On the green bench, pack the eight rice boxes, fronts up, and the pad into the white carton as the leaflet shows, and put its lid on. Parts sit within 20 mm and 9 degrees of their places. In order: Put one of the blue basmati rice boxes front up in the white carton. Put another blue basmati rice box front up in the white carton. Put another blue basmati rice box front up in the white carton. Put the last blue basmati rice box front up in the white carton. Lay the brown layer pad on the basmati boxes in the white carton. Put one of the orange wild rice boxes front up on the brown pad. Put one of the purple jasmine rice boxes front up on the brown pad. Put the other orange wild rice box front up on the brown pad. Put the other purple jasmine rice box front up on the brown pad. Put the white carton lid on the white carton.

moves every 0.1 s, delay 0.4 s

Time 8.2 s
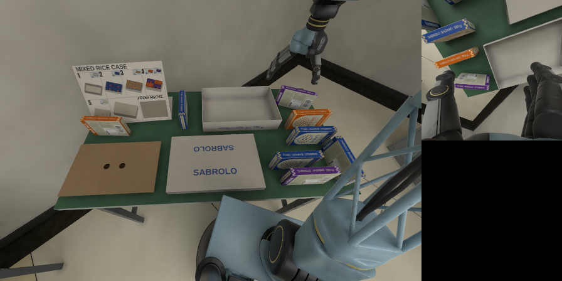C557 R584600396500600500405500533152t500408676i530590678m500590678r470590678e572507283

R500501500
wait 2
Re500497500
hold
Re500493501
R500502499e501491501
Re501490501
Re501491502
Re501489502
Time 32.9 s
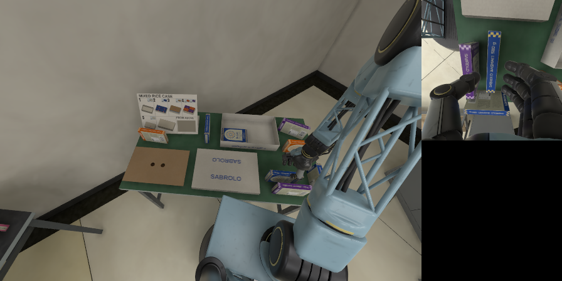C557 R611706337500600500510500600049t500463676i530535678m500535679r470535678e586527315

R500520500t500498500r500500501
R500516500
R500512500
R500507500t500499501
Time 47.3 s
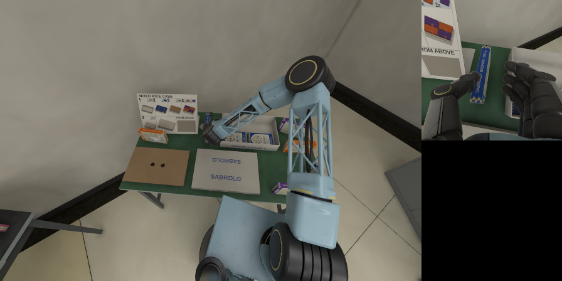C557 R499710420500562579600500500049t500463676i530535678m500535678r470535678e578581357

R499513507t500501500i500498500m500498500r500499500
R497525515t500502500i500499500
R498530518t500506498i500496499m500496499r500497499
R500528517t500503500i500498500m500498500r500497500
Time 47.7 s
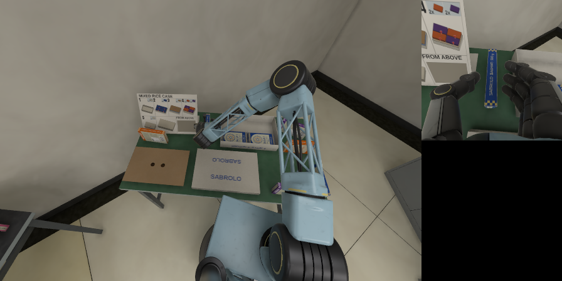C557 R493710421504558582600500494049t500463676i530535678m500535678r470535678e567587360

R501526514t500505499i500497499m500497499
R501524512t500500501i500500501m500499500r500500501
R501519510i500501500m500501500r500499500
R501514507i500501500m500501500
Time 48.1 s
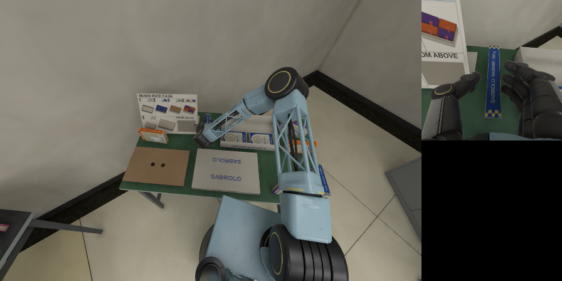C557 R492718425505558582600500494045t500464676i530533678m500533678r470534678e566594362

R501507504t500499500r500499500
R500503501
R500501500
hold
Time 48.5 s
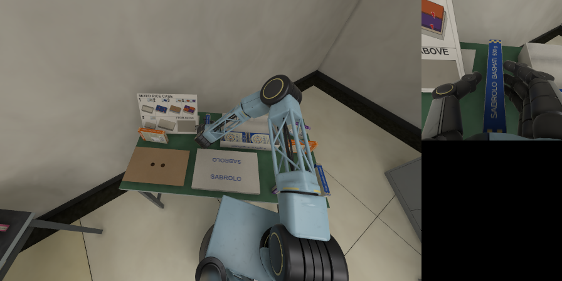C557 R493729432504558582600500495042t500467676i530532678m500532678r470532678e564602365

Rt500502500i500499500m500499500r500498500
Rt500505500i500495500m500495500r500494500
Rt500509500i500492500m500492500r500491500
Rt500511500i500489500m500489500r500498500
Rt500511500i500488500m500488500r500501499
Rt500501499i500501500m500501500r500498499
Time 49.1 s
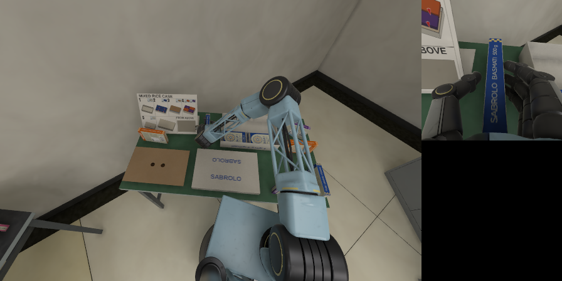C557 R493730432504558582600500495043t500466676i530532678m500532678r470531678e564604365

Rt500508496i500499498m500497498r500493498
Rt500517492i500494496m500493496r500488497
Rt500519492i500491496m500490496r500488497
Rt500520493i500489497m500488497r500487497
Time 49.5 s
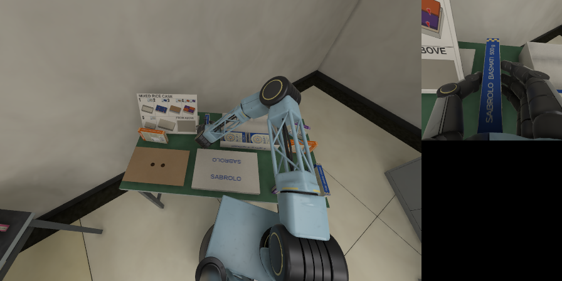C557 R493730432504558582600500495027t500474677i530524679m500525679r470528678e564604365

R500499500t500519493m500488497r500487497
R502491501499503502500i500489497
R505481503498508505500
R509472504497513509500e516482495
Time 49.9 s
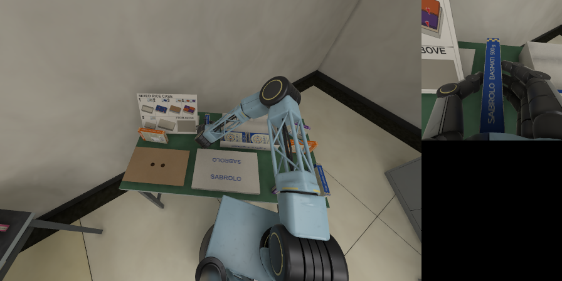C557 R493730432504558582600500495026t500476675i530525677m500525678r470526678e564604365

R512468505497517510500e517483495
R515464508496521511500
R517462509496524512500
R521462509496526510500
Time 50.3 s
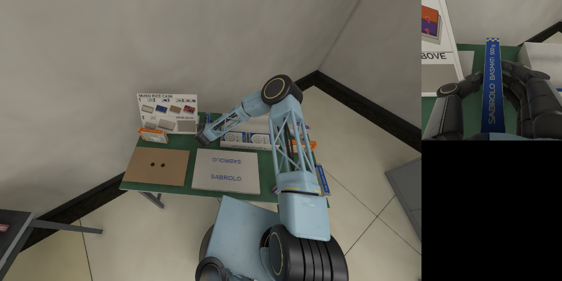C557 R494726433506559580599504489026t500476675i530524678m500525678r470525678e566601364

R524465509496527508500
R527468511497529504500
R531472511498530501500
R534479510498529498500
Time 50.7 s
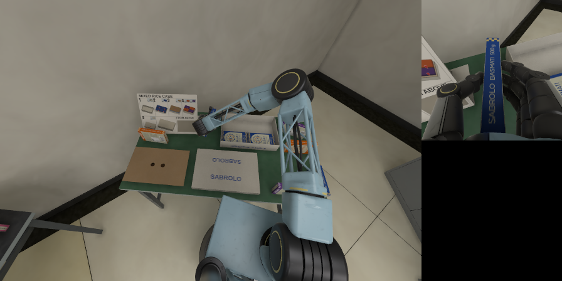C557 R499714435517565574592516465026t500476675i530524678m500525678r470525678e572594362

R537486510499529496500
R538494510502529494500e486516506
R538501509505528493500e485521507
R539508509508527493500
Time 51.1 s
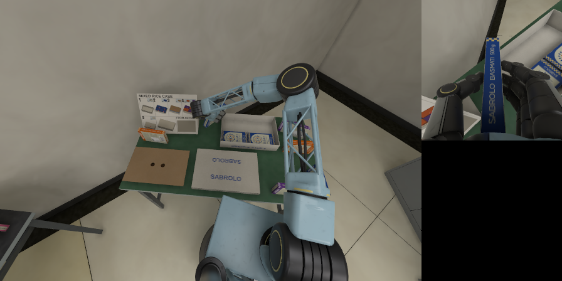C557 R512699439541571558565522427026t500476675i530524678m500525678r470525678e573589361

R537511509511526494500
R533513507512523494500
R529515506512520494500
R523516505511516495500
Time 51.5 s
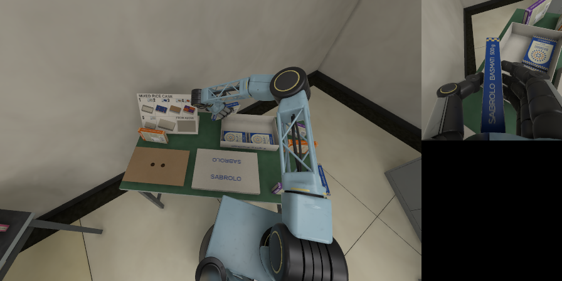C557 R529695443565567537531521407026t500476675i530524678m500525678r470525678e568595362

R518515504509512496500t500518493m500488496r500486496
R511510502506506498500
hold
hold
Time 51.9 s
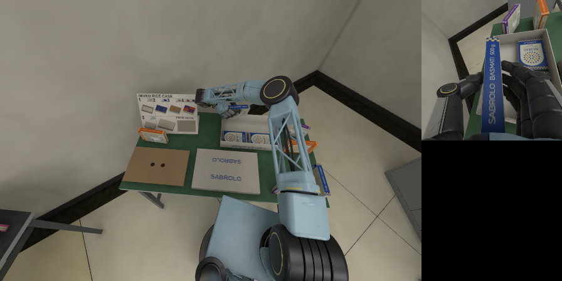C557 R543701446580556521501534406026t500476675i530524677m500525678r470525678e563605365

hold
R498512503500501500500
R498525505499502501500
R497533506
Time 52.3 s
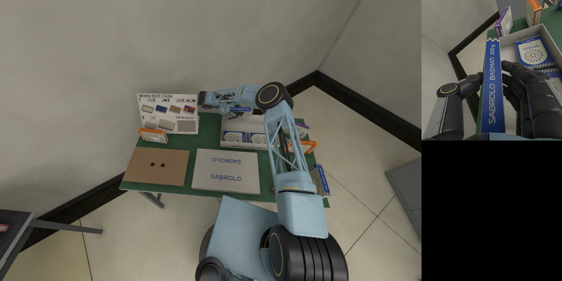C557 R549705447584552516492542410026t500476675i530524677m500525678r470525678e561611366

R497532506
R496530505
R496528505
R497523504
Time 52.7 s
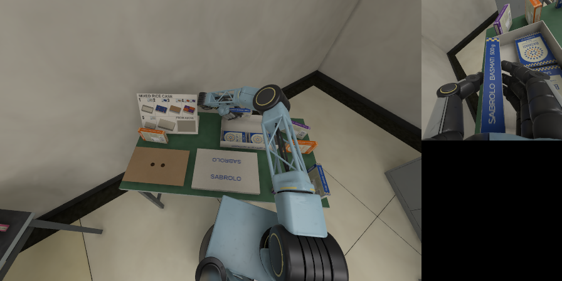C557 R548710448584553515490541409026t500476675i530524678m500525678r470525678e559616367

R498517502
R500511500
R500508499
R500503500
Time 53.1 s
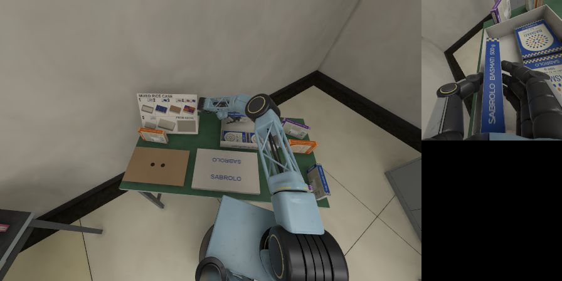C557 R547723451584553514489541409026t500476675i530524677m500525678r470525678e553627367

hold
hold
R500502500t500509497i500495499m500494498r500493498
Rt500501500i500499500m500499500r500499500
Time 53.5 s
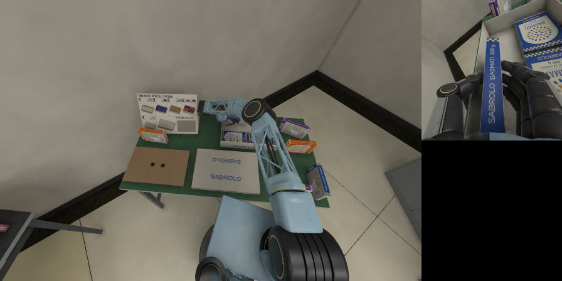C557 R547729451584553515490541409026t500476675i530524678m500525678r470525678e551632366

Rt500499500i500501500m500501500r500501500
hold
Rt500500499i500501500m500501500r500501500
R500501500500501500500t500499500i500501500m500501500r500501500
Rt500495500i500505500m500505500r500505500
Rt500490500i500510499m500510499r500509499
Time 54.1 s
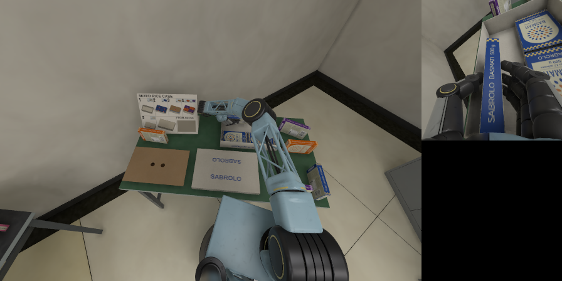C557 R546729451583553515490541409028t500474676i530525678m500526678r470526678e551632367

Rt500487501i500511500m500511500r500511500
Rt500487501i500514500m500511500r500511500
Rt500487500i500514500m500510500r500511500
Rt500488500i500512500m500511500r500514500
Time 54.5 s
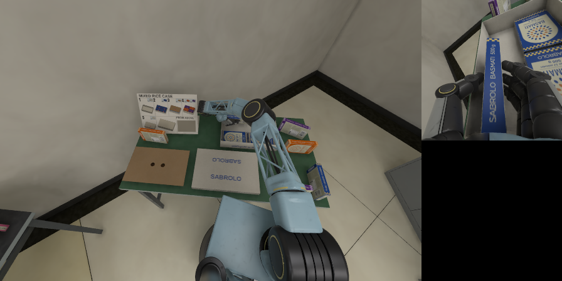C557 R546729451583553514489541410032t500472675i530528678m500528678r470528679e551632366

Rt500491500i500506500r500513499
Rr500510499
Rt500497500
hold
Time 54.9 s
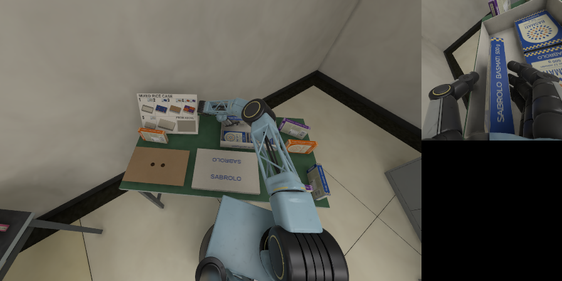C557 R546729451584553514489541410056t500460676i530541678m500539678r470539678e551632366

R501500499500498505500r500499500
R502499497501494513500
R503498494502490520500r500497501
R503498492502489523500r500496501
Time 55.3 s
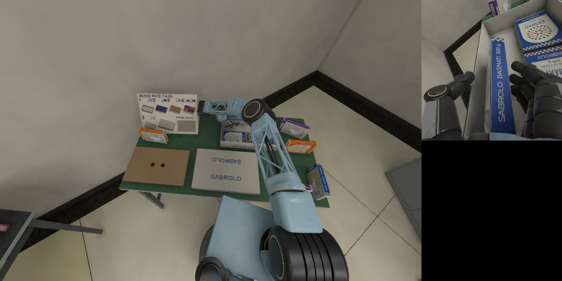C557 R546729451584553514489541410074t500450676i530549678m500548678r470554677e551632366

R502498492502489524500i500499500
R502499492502489525500i500498500r500497500e574476484
R503500491502489525500i500497500
R503501492502488525500
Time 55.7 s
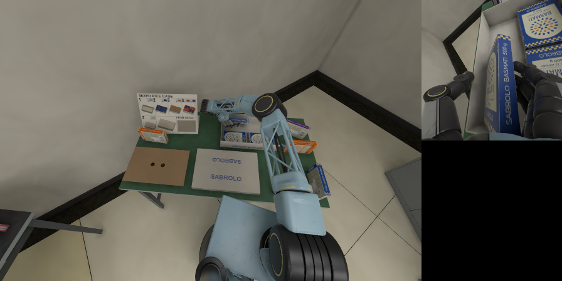C557 R547729451576562520490541409075t500450676i530549678m500548678r470553677e565623366

R502502491502488525500r500499500
R502504490502488525500i500496500
R502506488502490521500
R501509486502494512500i500496500
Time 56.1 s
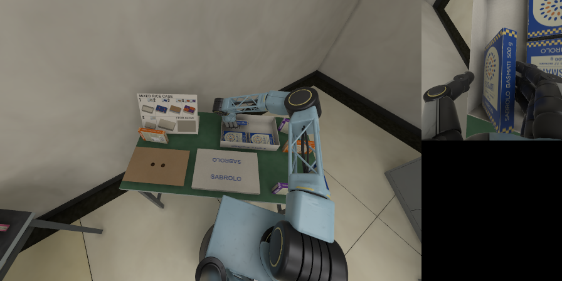C557 R546729447543583534491542410075t500450676i530550678m500548678r470549678e593613361

R498511487501497505500
R497508490
R500504492
R500502492
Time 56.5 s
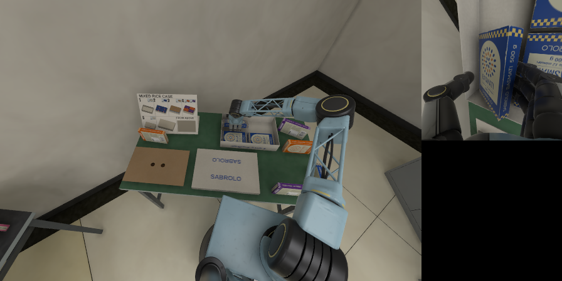C557 R546731443509591541491542410076t500450676i530549678m500549678r470549678e618614350

R500502493i500498499
R499502496i500499499r500501500
R500501500
R500501507r500502500
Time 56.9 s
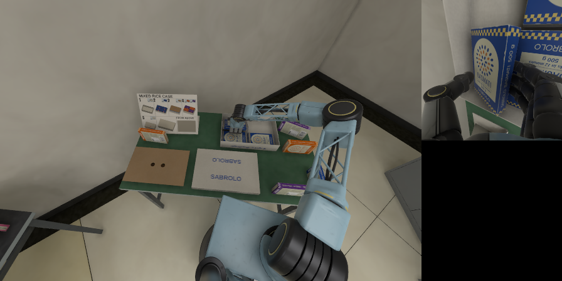C557 R546734438504590543492543410075t500450676i530548678m500548678r470548678e622616347

R501501513e497503502
R501502516i500499500
R501502513
hold
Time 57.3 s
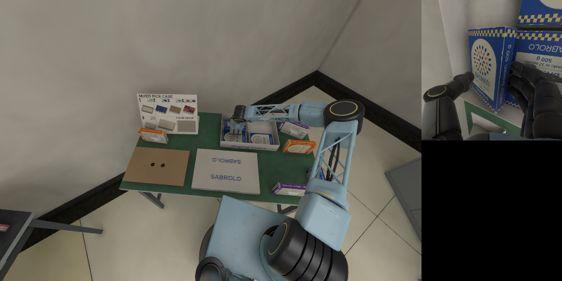C557 R546734437504591542492543410074t500450676i530547678m500548678r470548678e623616347

R501498501
R501492498i500498501
R501490498r500499501
R500494498
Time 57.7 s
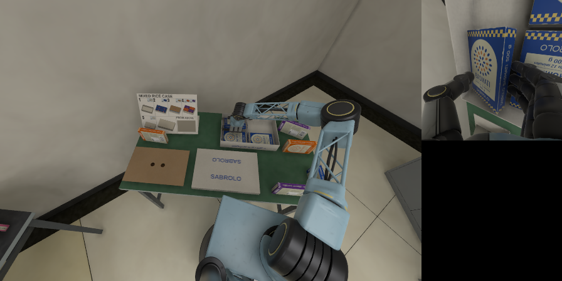C557 R546734442503591542492542410076t500450676i530549678m500549678r470550678e621617348

Ri500501500r500499500
hold
hold
R511492490505496497500t500503500i500497500m500497500r500498500
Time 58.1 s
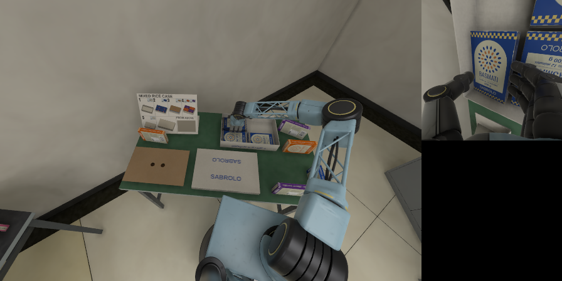C557 R546732442504590542492543410076t500450676i530548678m500549678r470550678e622615348

R523484480510491494500t500506500i500493500m500494500r500494500
R534479470514488492500t500510500i500490500m500491500r500491500e539476469
R540480465516486489500t500511500i500489500m500489500r500489500e542481464
R543481463516485486500t500503500i500498500m500498500r500498500e543482460
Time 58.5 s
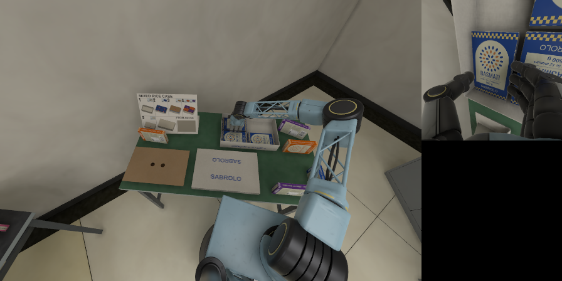C557 R546731442504590542492543410076t500450676i530549678m500549678r470549678e622615348

R545482462515485484500t500510498i500495499m500494499r500495499e538481460
R546483461514486482500t500502500i500497500m500498500r500498500
R547484462512487481500t500503500i500498500m500498500r500498500
R547486462508489479500t500509498i500494499m500495499r500494499
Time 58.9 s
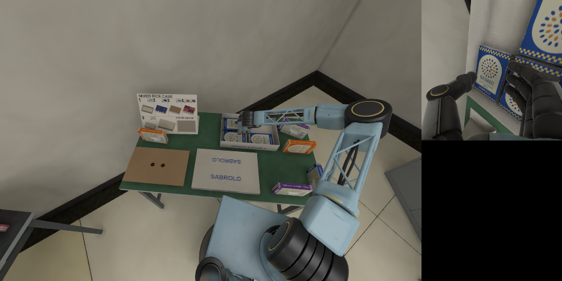C557 R559723431506580559512558420060t500458676i530540678m500541678r470541678e636606336

R548488463505490476500t500501500i500499500m500498500r500498500
R548491463500491475500t500499500
R548493463496492474500t500496501
R549495462492492474500
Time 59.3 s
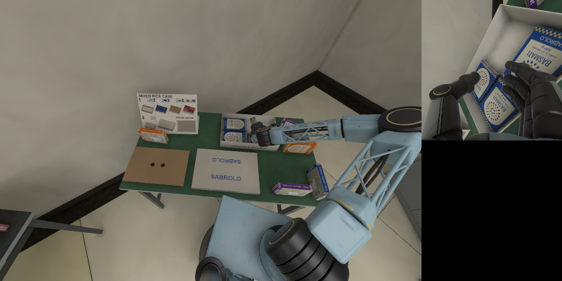C557 R579714414510565575544565438051t500462676i530536678m500537678r470537678e650598320

R548497462489493475500
R547499460486493478500
R545500458485493481500
R544500456485493485500
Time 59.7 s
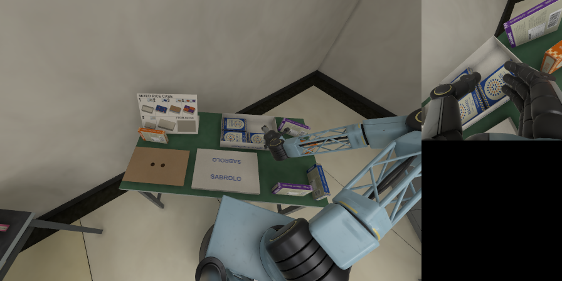C557 R596710400519559579569549447047t500465675i530534678m500535678r470535678e652583310

R543500454486493489500
R541500452489492493500
R539500451491491496500
R537500452493491499500e504474452
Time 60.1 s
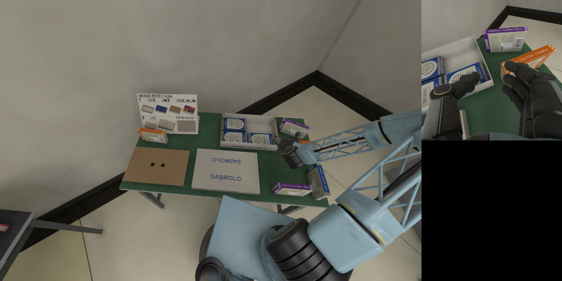C557 R619708380531563571588510453049t500463676i530534678m500535678r470535678e647565305

R534499455494491501500
R530499458496491502500e503480452
R528499460497492503500e499482462
R526500463498492503500e497485469
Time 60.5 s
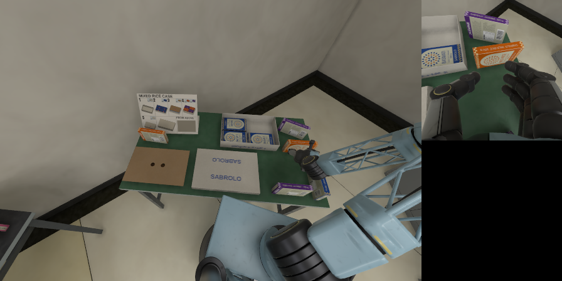C557 R634708363531570565592493462049t500463676i530534678m500535678r470535678e647553289

R523501467499493503500e498488471
R520501469499494504500e500493470
R520502471499494504500e505497462
R518503473500494504500e510503452
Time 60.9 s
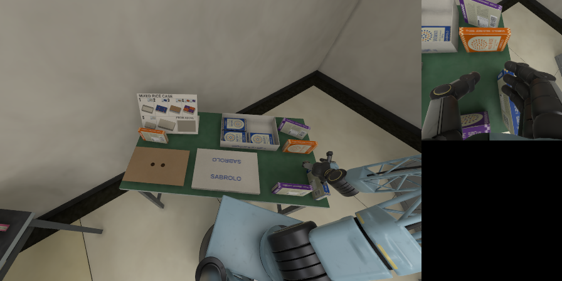C557 R649707342521575563597492477049t500463676i530535678m500535678r470535678e649545271

R515504478501495504500
R508503488
hold
hold
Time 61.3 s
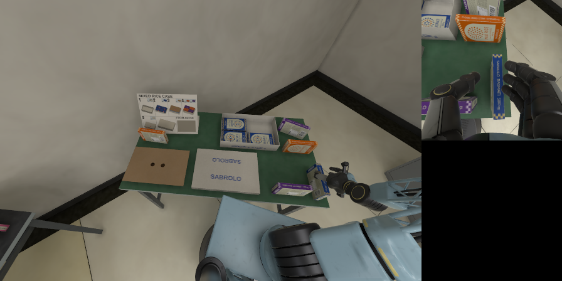C557 R658707328511577563599497487049t500463676i530535678m500535678r470535678e650543258

hold
R501513502t500502500i500498500m500497500r500497500
R502526506m500499500r500499500
R502532510t500508498i500496499m500496499r500496499
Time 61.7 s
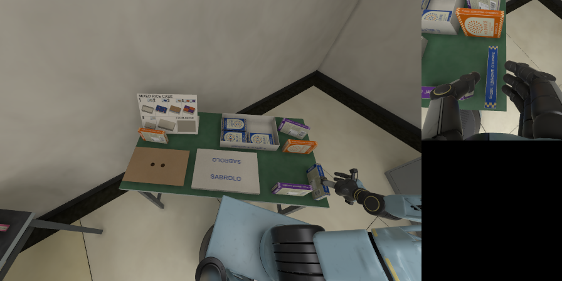C557 R661708322506576564600500491049t500463676i530535678m500535678r470535678e653546246

R501530510t500502500i500499500m500498500r500499500
R500527508t500504500i500497500m500497500r500497500
R500524508t500498501i500500501m500500501r500500501
R500520506
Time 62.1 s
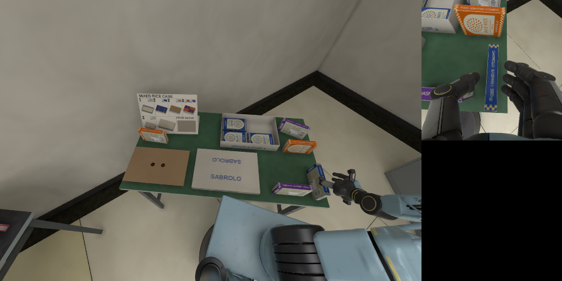C557 R662713323506576564600500491046t500464676i530533678m500534678r470534678e657550248

R501515504i500501500m500501500
R500508502
hold
hold
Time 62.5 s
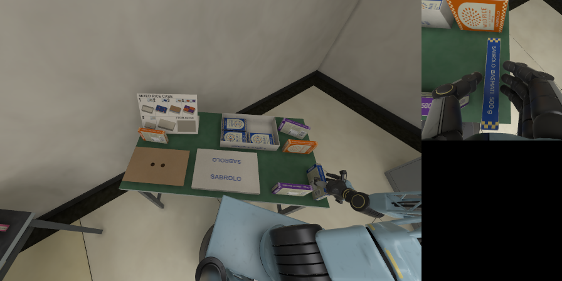C557 R662725327505576564600501491040t500468675i530531678m500531678r470532678e664561255

hold
hold
Rt500501500i500498500m500498500r500497500
Rt500505500i500495500m500495500r500494500
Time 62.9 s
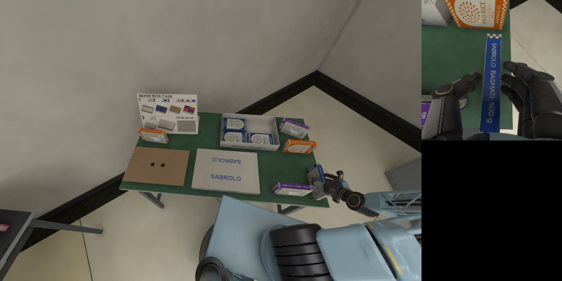C557 R662729328506576564600500491043t500466676i530532678m500532678r470532678e665565257

Rt500508500i500491500m500492500r500491500
Rt500511500i500489500m500490500r500489500
Rt500512500i500489500m500489500r500494500
Rt500502499i500499499m500500499r500498499
Rt500510495i500496497m500497498r500494497
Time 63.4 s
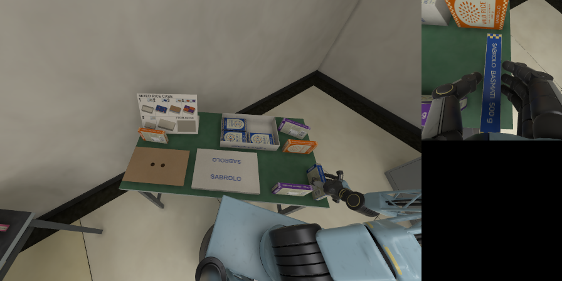C557 R662729328506576564600500491038t500468676i530529678m500529678r470529679e665565257

Rt500518491i500492495m500493496r500489495
Rt500520492i500490496m500490497
Rt500520493i500488497m500489497r500487496
R499499501500499499500
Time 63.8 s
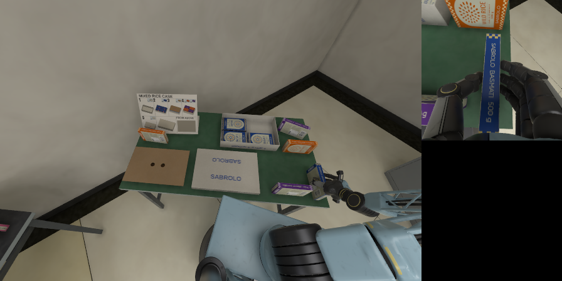C557 R662728328506576564600500491028t500473677i530524679m500524679r470524679e665564257

R494492506499497498500
R488484512499493497500
R480476520498489496500
R474470527498485494500
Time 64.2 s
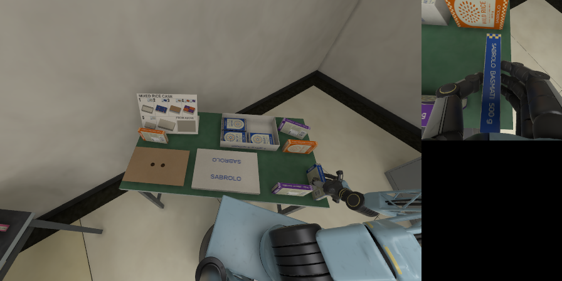C557 R662729328506576564600500491026t500475675i530524678m500524677r470524678e665565258

R469466533498482493500
R465464537498479493500
R464463540498478494500e472469508
R465465539498478496500e481478497
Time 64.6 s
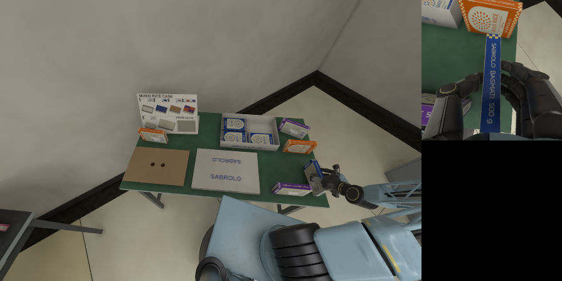C557 R656721335502578563600495503026t500475675i530524678m500524678r470524678e660558262

R475474529499484498500e495490486
R486484518500490499500e507501478
R491490512501493500500e512507477
R492490512501494501500e508506483
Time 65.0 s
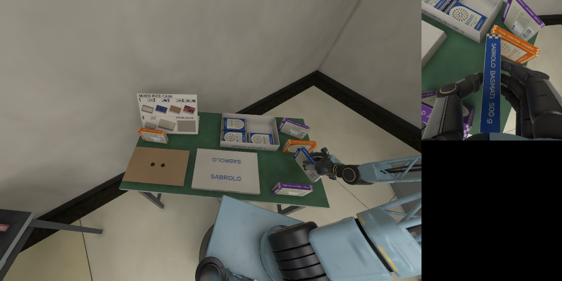C557 R641706351491580559593486533026t500475675i530524678m500524678r470524678e648545270

R491490512500494500500e497498498
R490491512500494500500e486489513
R489491512500493501500e479484523
R486489518500491501500e474484530
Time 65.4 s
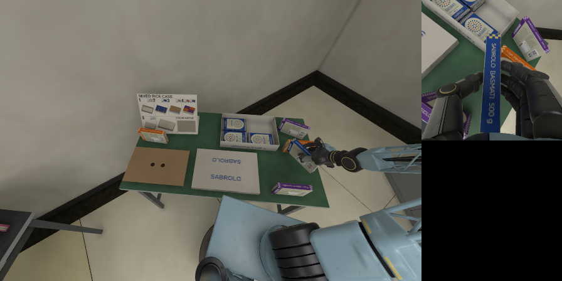C557 R634699359483581556587485547026t500475675i530524678m500524678r470524678e648543265

R484488525501488501500e471485537
R482488529500487502500e469487540
R481489536501486502500
R478492547502482502500
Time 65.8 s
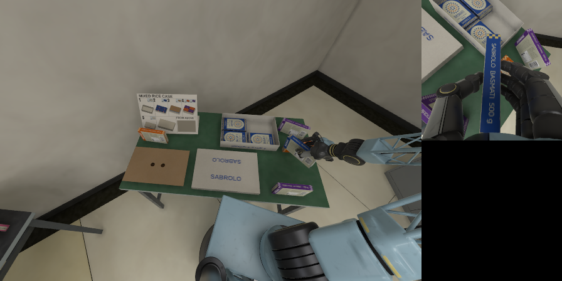C557 R630695365477581555582485556026t500475675i530524678m500524678r470524678e646541268

R475498556504480501500
R473505560506480500500e495524544
R474509560507481499500e501530540
R476510558508481498500e500533539
